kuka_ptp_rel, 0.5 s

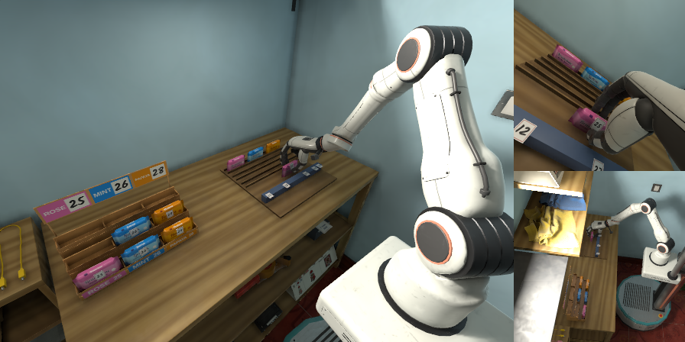R joints 29 39 108 -58 -37 49, 697 -199 878, 26 4 -96, 95 14 27, 35, tips 21 38 177, 34 95 178, 9 95 178, -14 57 94, -31 55 85. Torso joints 578. Base. Camera 56 459 1493, 65 -48 -59, -57 -82 4

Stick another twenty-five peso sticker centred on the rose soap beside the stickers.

PTP_REL {A1 -3.50, A2 2.72, A3 -9.33, A4 -38.77, A5 10.79, A6 35.06}
GRIP(25.6)
SET_index({index_x 0.0, index_y -10.2, index_z 0.0})
SET_middle({middle_x 0.0, middle_y -8.5, middle_z -0.6})
